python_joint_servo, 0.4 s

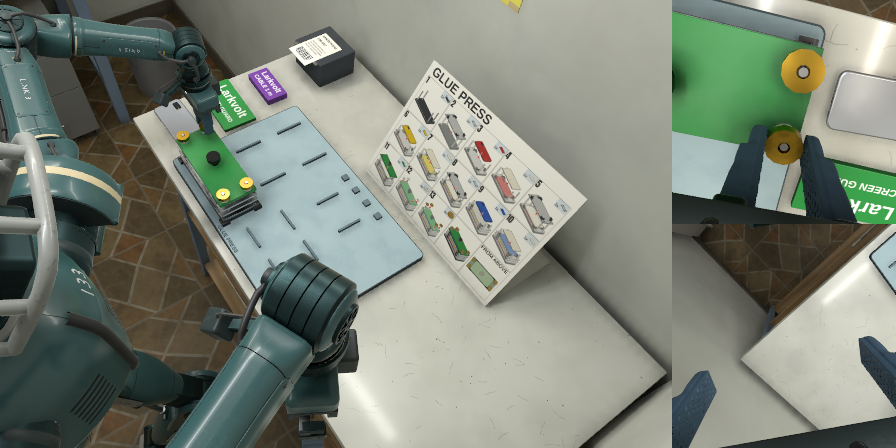R joints 147 22 -115 83 -39 98 -127, 404 -103 437, 0 0 -100, 0 100 0, 110. L joints 59 119 -80 105 -80 70 -165, 207 599 108, 0 0 -100, -49 87 0, 27. Torso joints 388. Base. Camera 394 -297 1054, 7 54 -84, 100 -8 4
right.servo_j([2.566, 0.391, -2.005, 1.457, -0.688, 1.719, -2.215])
right.gripper.move(0.110)
left.servo_j([1.037, 2.077, -1.393, 1.834, -1.393, 1.225, -2.883])
left.gripper.move(0.027)
torso.move(0.388)
base.move(0.000, 0.000, 0.000)

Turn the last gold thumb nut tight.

left.servo_j([1.036, 2.075, -1.391, 1.830, -1.393, 1.226, -2.896])
left.gripper.move(0.037)
